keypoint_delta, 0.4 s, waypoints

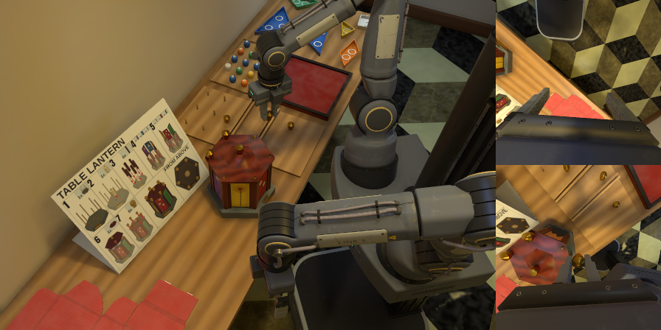R 59 923 901, 0 100 0, 88 0 48, 23. L 50 864 369, 0 100 0, 20 0 -98, 110. Base. Camera 1987, 0 79 61, 100 0 0

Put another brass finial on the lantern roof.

R461526482524501505475501495 L500500500 B500500500
